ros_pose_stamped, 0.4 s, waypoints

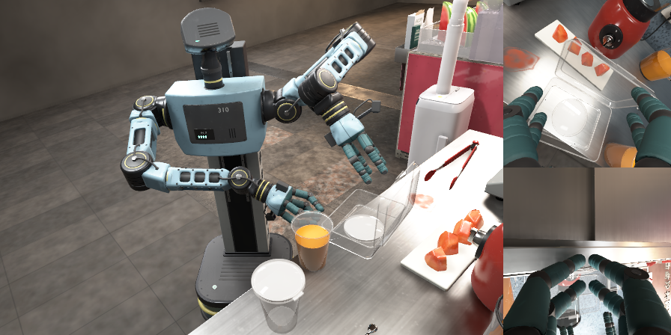R 439 311 892, 32 89 -31, -94 34 0, 2, tips 19 -9 131, 19 9 131, -19 10 131, -19 -9 131. L 488 438 1062, 44 53 -73, 90 -19 40, 105, tips 19 61 131, 19 -61 131, -19 -61 131, -19 60 131. Camera 1189 284 1510, -84 -14 -52, -10 99 -10
right_pose: {position: {x: 0.4393, y: 0.3105, z: 0.8925}, orientation: {x: -0.466, y: 0.663, z: 0.338, w: 0.478}}
right_gripper: {position: 0.0024}
right_thumb: {thumb_x: 0.0186, thumb_y: -0.0093, thumb_z: 0.1312}
right_index: {index_x: 0.0186, index_y: 0.0093, index_z: 0.1311}
right_middle: {middle_x: -0.0186, middle_y: 0.0096, middle_z: 0.1307}
right_ring: {ring_x: -0.0186, ring_y: -0.0094, ring_z: 0.1308}
left_pose: {position: {x: 0.4877, y: 0.4383, z: 1.0619}, orientation: {x: -0.678, y: -0.636, z: -0.366, w: 0.048}}
left_gripper: {position: 0.1052}
left_thumb: {thumb_x: 0.0186, thumb_y: 0.0606, thumb_z: 0.1310}
left_index: {index_x: 0.0186, index_y: -0.0608, index_z: 0.1309}
left_middle: {middle_x: -0.0186, middle_y: -0.0608, middle_z: 0.1310}
left_ring: {ring_x: -0.0186, ring_y: 0.0605, ring_z: 0.1315}

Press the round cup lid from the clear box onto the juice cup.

right_pose: {position: {x: 0.4394, y: 0.3106, z: 0.8925}, orientation: {x: -0.466, y: 0.663, z: 0.338, w: 0.478}}
right_gripper: {position: 0.0022}
right_thumb: {thumb_x: 0.0186, thumb_y: -0.0090, thumb_z: 0.1305}
right_index: {index_x: 0.0186, index_y: 0.0092, index_z: 0.1314}
right_middle: {middle_x: -0.0186, middle_y: 0.0097, middle_z: 0.1306}
right_ring: {ring_x: -0.0186, ring_y: -0.0095, ring_z: 0.1308}
left_pose: {position: {x: 0.5005, y: 0.4293, z: 1.0130}, orientation: {x: -0.832, y: -0.443, z: -0.314, w: 0.112}}
left_gripper: {position: 0.1045}
left_thumb: {thumb_x: 0.0186, thumb_y: 0.0608, thumb_z: 0.1309}
left_index: {index_x: 0.0186, index_y: -0.0604, index_z: 0.1307}
left_middle: {middle_x: -0.0186, middle_y: -0.0604, middle_z: 0.1307}
left_ring: {ring_x: -0.0186, ring_y: 0.0609, ring_z: 0.1313}
